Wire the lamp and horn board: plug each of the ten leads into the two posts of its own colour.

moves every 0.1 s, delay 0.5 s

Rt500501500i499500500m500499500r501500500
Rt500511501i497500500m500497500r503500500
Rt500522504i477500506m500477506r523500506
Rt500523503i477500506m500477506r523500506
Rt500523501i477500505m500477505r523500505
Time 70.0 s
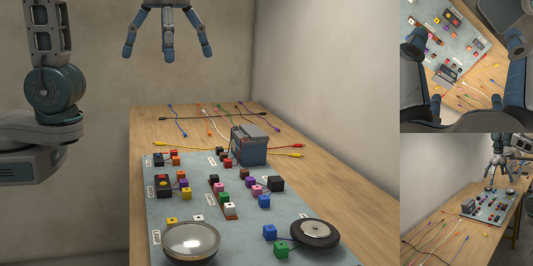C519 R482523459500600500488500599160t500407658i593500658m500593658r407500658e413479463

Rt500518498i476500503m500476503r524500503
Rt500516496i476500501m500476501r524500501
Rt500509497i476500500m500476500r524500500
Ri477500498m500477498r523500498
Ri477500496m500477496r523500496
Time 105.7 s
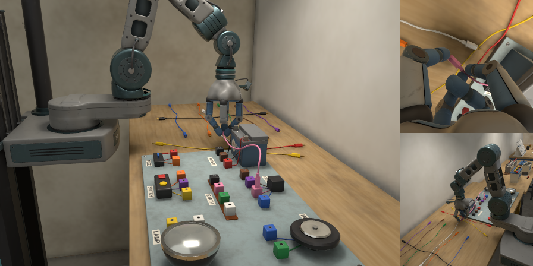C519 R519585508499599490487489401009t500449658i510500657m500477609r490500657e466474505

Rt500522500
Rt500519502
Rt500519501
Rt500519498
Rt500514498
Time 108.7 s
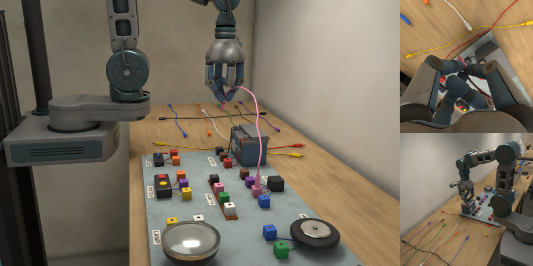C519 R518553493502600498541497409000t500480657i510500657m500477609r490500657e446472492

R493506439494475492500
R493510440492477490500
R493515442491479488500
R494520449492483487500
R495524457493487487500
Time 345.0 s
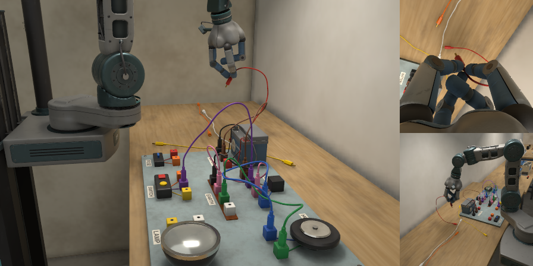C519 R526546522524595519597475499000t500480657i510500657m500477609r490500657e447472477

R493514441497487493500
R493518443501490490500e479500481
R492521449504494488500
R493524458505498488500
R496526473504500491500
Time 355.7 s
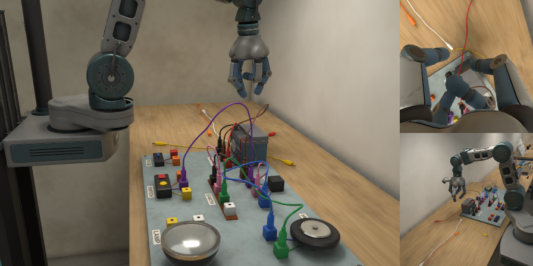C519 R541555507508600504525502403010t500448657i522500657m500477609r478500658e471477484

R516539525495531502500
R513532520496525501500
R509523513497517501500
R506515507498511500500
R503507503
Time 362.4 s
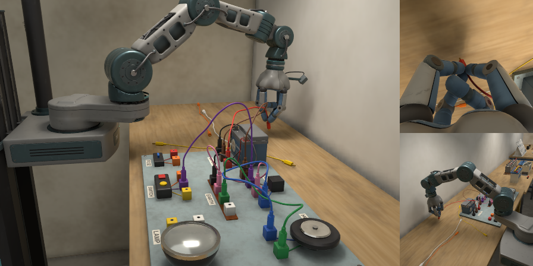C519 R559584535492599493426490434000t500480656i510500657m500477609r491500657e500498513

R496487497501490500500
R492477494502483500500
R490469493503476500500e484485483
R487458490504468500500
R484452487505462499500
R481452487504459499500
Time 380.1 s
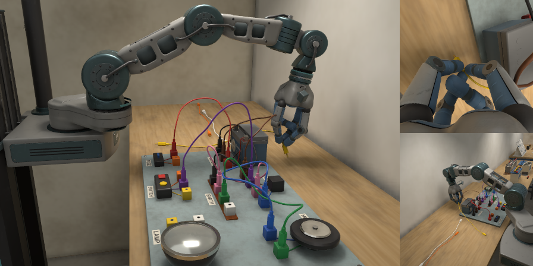C519 R559584483479598496439490578000t500486657i510500658m500477609r490500657e502509479

Rt500495502
hold
R500499500
R499493501500500499500
R498486502500500497500e492494498
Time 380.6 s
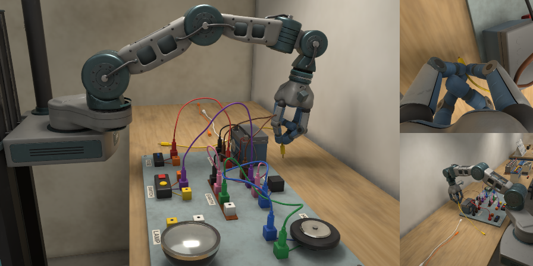C519 R559584483479598496439490578000t500484656i510500658m500477609r490500658e502509479

R497474504500501494500
R496463506501502492500
R494452508502502490500
R491446511502503488500
R486445519501503488500
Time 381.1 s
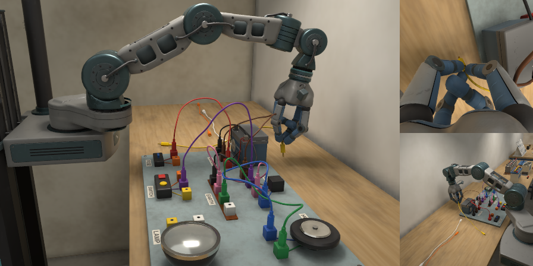C519 R559581484480598496439491578000t500480657i510500658m500477609r490500658e500507479

R481450528501503490500
R475461538502504494500
R471471543502504497500
R465480545501503499500e475489513
R460486543501503500500
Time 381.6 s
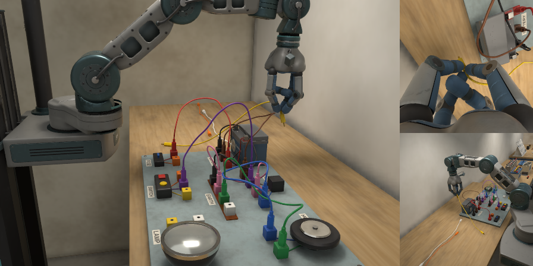C519 R555556489500600498442501581000t500480657i510500658m500477609r490500658e484493477

R451490531501504500500
R445491516501504499500
R441493500501504499500
R440495488500503499500
R441496481500503499500
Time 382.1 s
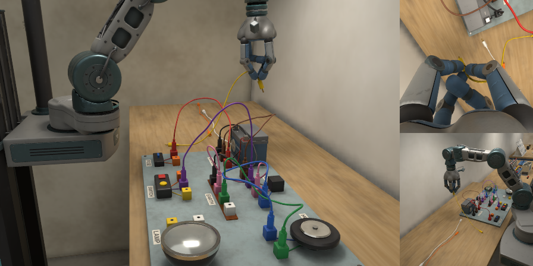C519 R538542512507600500447504585000t500480657i510500658m500477609r490500658e469484482

R442496479500503499500
R442497477500503500500e446492470
R444498473500503500500e449494467
R451499465500504501500
R461502455500504503500
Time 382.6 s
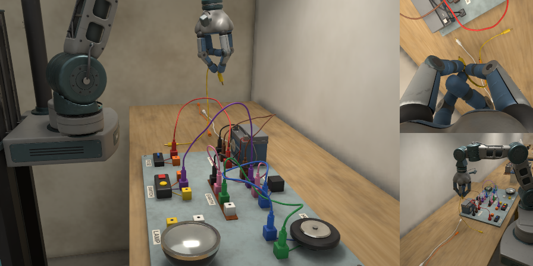C519 R508539511511599500453505588000t500480657i510500658m500477609r490500658e441475471

R476504446500504505500
R490505441500504505500
R501506439500503506500
R507507439500503506500
R511509439501503506500
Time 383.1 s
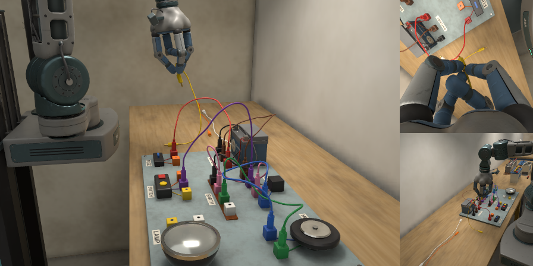C519 R481538495512599500459505591000t500480657i510500658m500477609r490500658e414472454

R515511440502503505500
R518513442504503504500
R520515444506503504500
R521519447508503505500
R521521451510502506500
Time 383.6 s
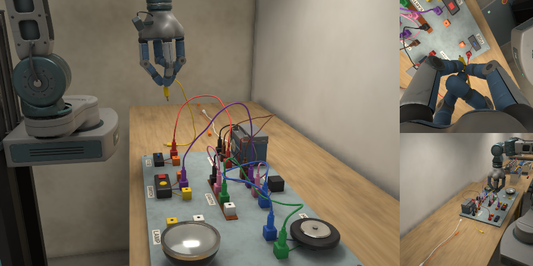C519 R480541463502600501465499594000t500480657i510500658m500477609r490500658e407472455

R517521461511502506500
R512520471510501506500
R509518478510500507500
R507520483509500506500
R505526488506500505500
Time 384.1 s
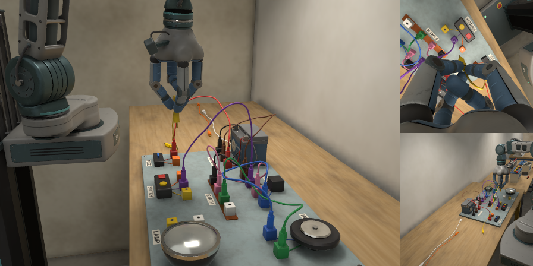C519 R490550434492599515470483594000t500480657i510500658m500477609r490500658e429475446

R501529492503500503500
R500530496
R501528499
R500522500e494513495
R500514500e496510496
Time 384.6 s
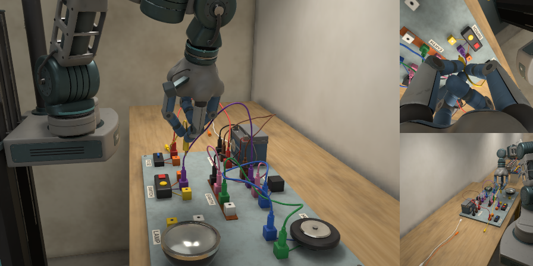C519 R495562423481593532473464589000t500480657i510500658m500477609r490500658e450484432

hold
hold
hold
hold
hold
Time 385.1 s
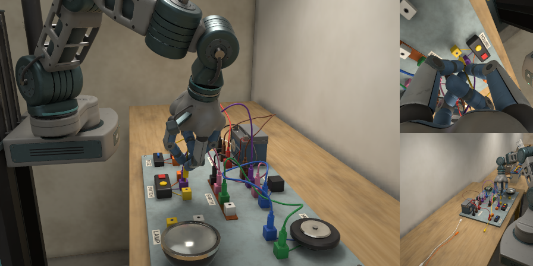C519 R494575422480592533474463589000t500480657i510500658m500477609r490500658e449491427

hold
hold
hold
hold
hold
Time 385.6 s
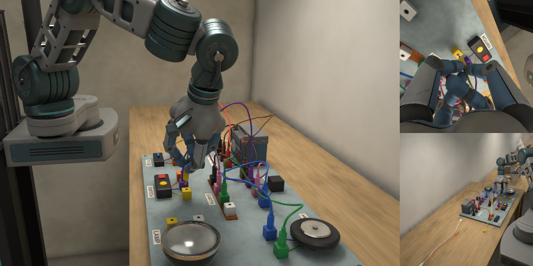C519 R495575422481593532474463589000t500480657i510500658m500477609r490500658e449491427

hold
hold
hold
hold
hold
hold
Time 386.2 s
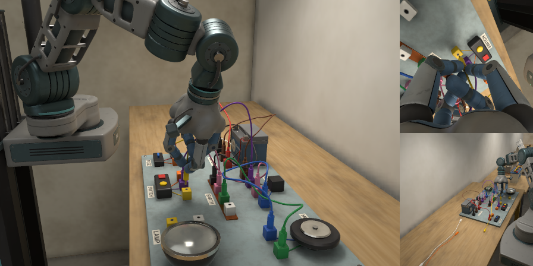C519 R495575422481593532474463589000t500480657i510500658m500477609r490500658e449491427

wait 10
R500504502
R501507503
R501508503
R501507502
R500507501
R500506500
hold
Rr503500498
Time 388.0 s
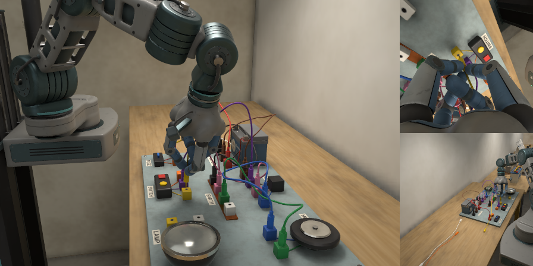C519 R495578423481593532474463589000t500480657i510500658m500477609r490500658e449492428

R500501500i495500498r505500497
Ri497500498r507500496
Ri495500497r509500495
Ri493500496r511500494
Ri491500495r512500493
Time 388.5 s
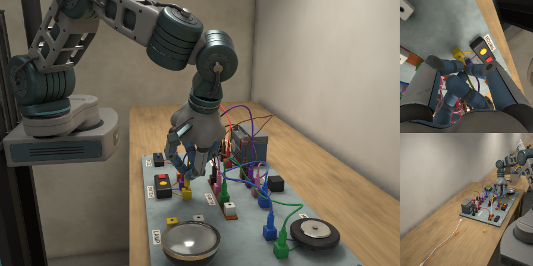C519 R495580423481593532474463589000t500480657i510500657m500477609r490500657e449493427

Ri489500495r513500492
Ri487500494r515500491
Ri486500493r516500491
Ri484500492r518500490
Ri483500490
Ri482500490r519500489
hold
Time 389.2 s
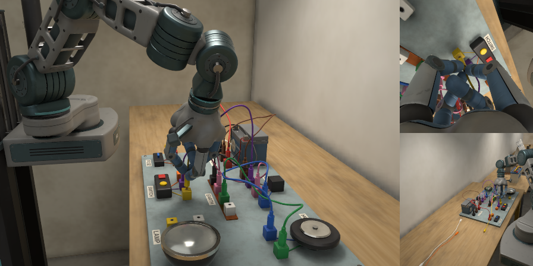C519 R495580423481593532474463589000t500480657i509500657m500477609r491500657e449493427

R500501500502501499500
R499501499504501498500
R498501497505501498500
R497502496506501497500
R498504497505501497500
R499507499
R500510501502500500500
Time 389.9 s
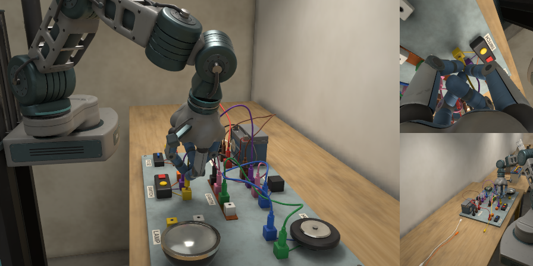C519 R495580423483592535474461589000t500480657i509500657m500477609r491500657e449493426

R500513501501500500500i498500498r502500498
R500513500r504500497
R500515500i497500497r505500497
R500515500i495500497r507500497
Ri492500496r511500496
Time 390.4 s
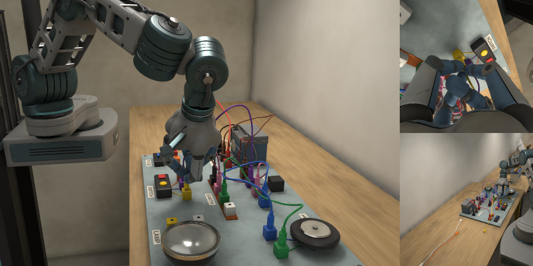C519 R494582422486590541473456586000t500480657i509500657m500477609r491500657e449495423

Ri488500495r511500497
hold
R499508499
hold
hold
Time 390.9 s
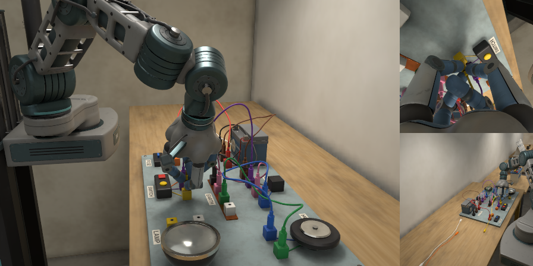C519 R494585423487590541473457586000t500480657i511500656m500477609r490500656e449496422

hold
Rt500490500i508500500r491500500
Rt500481500i509500500
Rt500480500i509500500r491500500
Rt500477500i509500499r491500499
R500499501i505500500r492500500
Ri502500501r496500501
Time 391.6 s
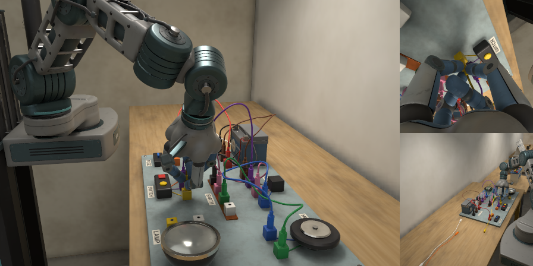C519 R494584422487590541473457586000t500478658i512500657m500477609r490500657e449496422

Ri500500501
Rr501500500
Ri499500500r501500500
hold
hold
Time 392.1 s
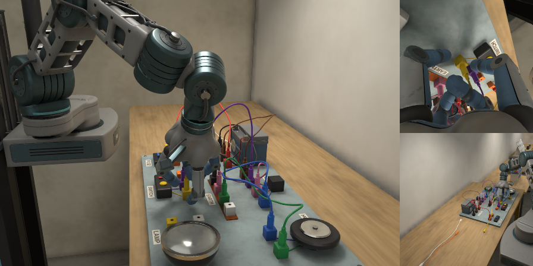C519 R494587422486590541473456586009t500449658i523500657m500477609r477500657e449497422

hold
R501494498
R502486494
R504475489
R505466486499502500500
R504457491494510502500
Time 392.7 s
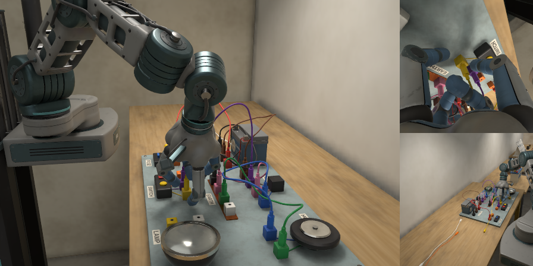C519 R494587422486590541473456586009t500449658i522500658m500477609r478500658e449497422

R501450499489519503500
R498450509485526503500
R496456515484531503500
R495462521486535502500
R494466527487537501500
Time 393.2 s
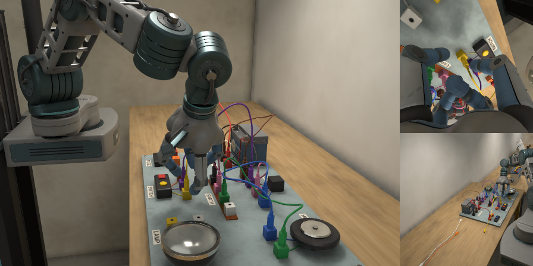C519 R496574417487591540476458588009t500449658i522500658m500477609r478500658e450490423

R493473534489538502500
R491480541492540502500
R490488548495542502500
R488494553497543503500
R488498557498543503500
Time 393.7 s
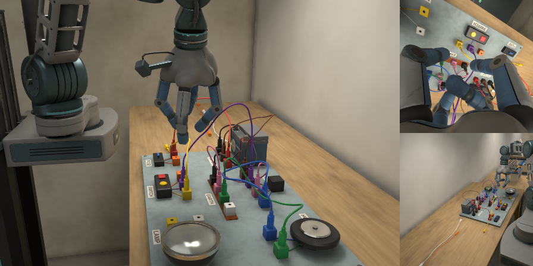C519 R495551424499598518529483594009t500448658i522500658m500477609r478500658e432475444

R488500558498544503500
R488502559498544502500
R488504558498544502500
R489512555498544501500e509505484
R490521551498543501500
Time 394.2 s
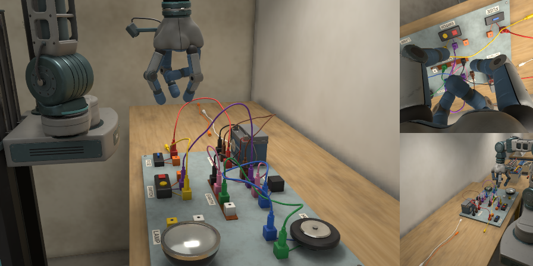C519 R489543448504600504587495548009t500448658i522500658m500477609r478500658e415472458

R491533544498543501500
R493543540497542502500
R494550534496539502500
R494553528496536501500e541489524
R495549522496531501500
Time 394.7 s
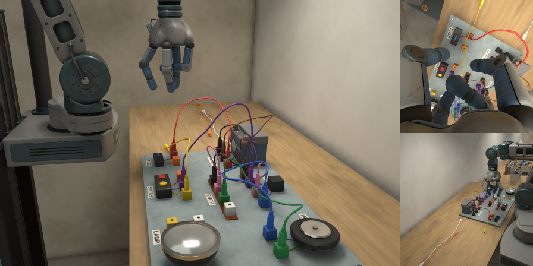C519 R483547478503600497595497469009t500448658i522500658m500477609r478500658e416476453

R495541518497525501500
R498530515498518500500
R499519509499512500500
R498509503
R499503501
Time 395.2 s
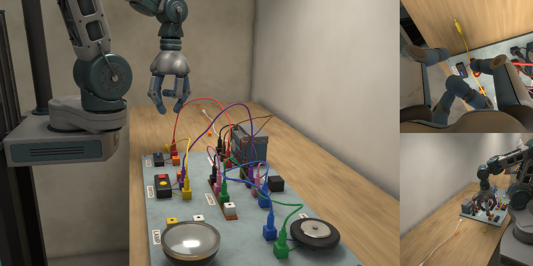C519 R479571495496599489551492414009t500448658i522500658m500477609r478500658e435472463

hold
R500500500500500500500
R501501500
R501506501
R500512501
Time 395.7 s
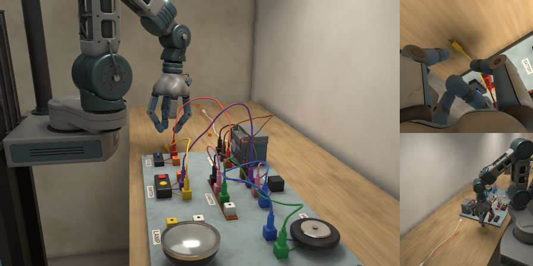C519 R478582500492599487529489405009t500448658i522500658m500477609r478500658e443472470

R500520501500499500500
R500524501500498500500
R500521501
R500515500
R500512500
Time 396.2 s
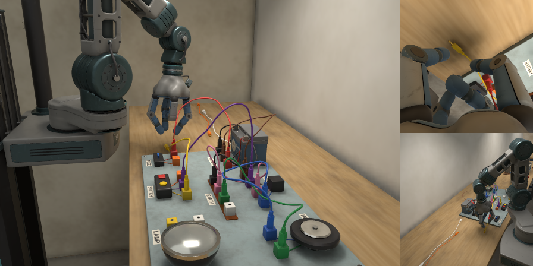C519 R478585500492599487529489405009t500448658i522500658m500477609r478500658e445472472

R500511500
R500507500
hold
R500501499500500499500
hold
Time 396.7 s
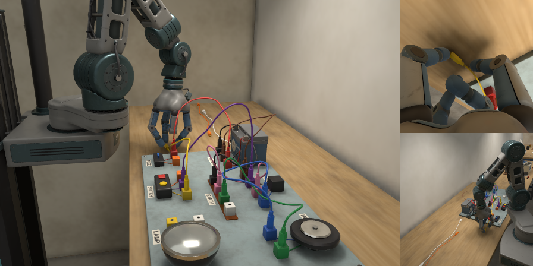C519 R478595501492599486531489405009t500448658i522500658m500477609r478500658e451474479

hold
Rt500499501i491500500r509500500
hold
Ri490500500r510500500
Rt500499501i491500498r509500498
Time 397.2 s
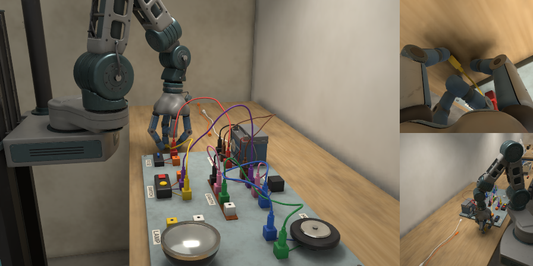C519 R478596501493599488531490405009t500449657i522500658m500477609r478500658e452474479

hold
Rt500499500
R500502499r503500499
Rt500498499
hold
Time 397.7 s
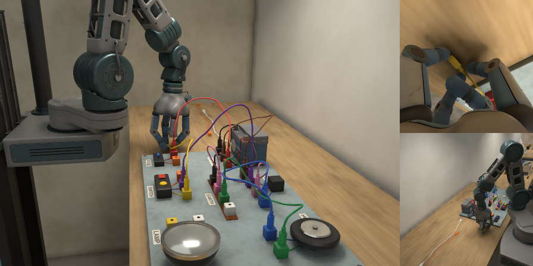C519 R478596501493599488531490405009t500449658i512500657m500477609r488500658e452474479

Rt500499499
hold
Rt500500501
R500500500t500500502
R500494500t500500503
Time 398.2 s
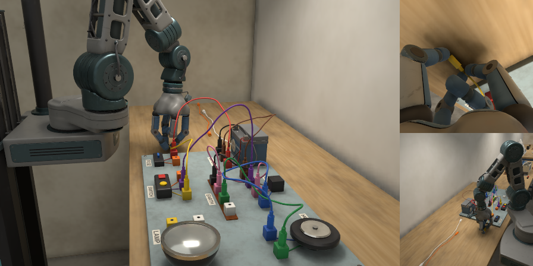C519 R478597501493599488531490405010t500448657i510500657m500477609r490500657e452474479

R500488500
R500479500
R500473500t500500499e481499481
R500476500e484500484
R500483500e490500490
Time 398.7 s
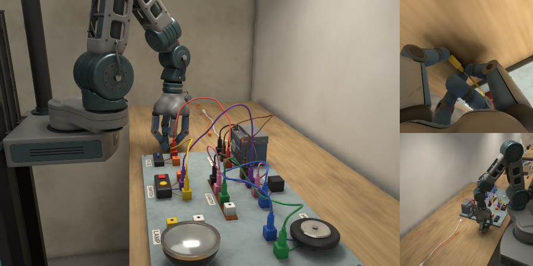C519 R478596501493599487531490405010t500448658i510500657m500477609r490500657e451474479

R501491500t500500499e495499498
Re498499501
R500500501
hold
hold
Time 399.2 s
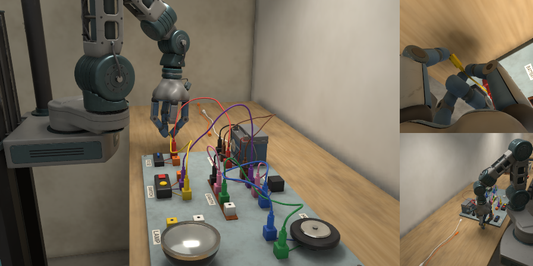C519 R478584501493599487531490405010t500448658i510500657m500477609r490500657e443473471

hold
Rt500522501
Rt500519502
Rt500519502
Rt500522498
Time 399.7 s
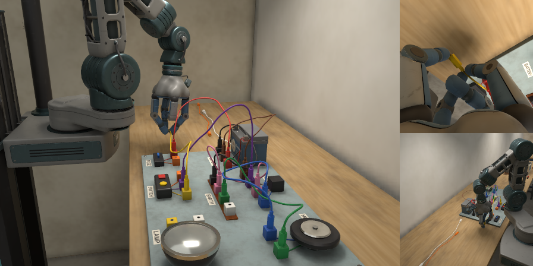C519 R478584501493599487531490405010t500448657i510500657m500477609r490500657e443473471

Rt500524496
Rt500525492
Rt500523490i495500498
Rt500512493i497500499
Rt500498499
